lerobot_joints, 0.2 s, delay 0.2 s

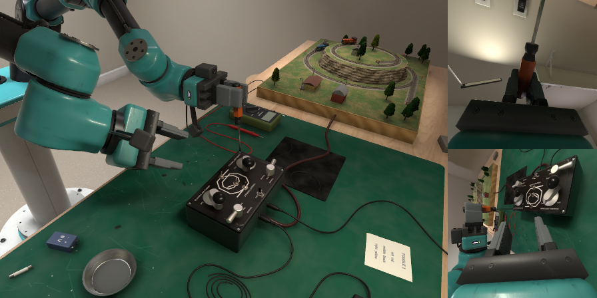R joints -1 63 37 37 47 156, 926 -160 149, 56 66 -50, 25 -71 -66, 44. L joints -19 69 48 35 -36 -48, 963 7 195, 100 3 5, -2 100 -5, 17. Camera 1196 -489 465, -37 71 -60, 87 49 4
{"right_j1.pos": -1.1, "right_j2.pos": 63.4, "right_j3.pos": 36.7, "right_j4.pos": 36.9, "right_j5.pos": 47.2, "right_j6.pos": 156.3, "right_grip.pos": 47, "left_j1.pos": -19.4, "left_j2.pos": 69.5, "left_j3.pos": 48.0, "left_j4.pos": 34.9, "left_j5.pos": -36.4, "left_j6.pos": -47.7, "left_grip.pos": 18}

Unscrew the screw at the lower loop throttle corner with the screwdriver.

{"right_j1.pos": -1.1, "right_j2.pos": 63.4, "right_j3.pos": 36.7, "right_j4.pos": 37.1, "right_j5.pos": 47.2, "right_j6.pos": 156.1, "right_grip.pos": 47, "left_j1.pos": -21.6, "left_j2.pos": 78.3, "left_j3.pos": 27.0, "left_j4.pos": 63.9, "left_j5.pos": -50.2, "left_j6.pos": -72.2, "left_grip.pos": 0}
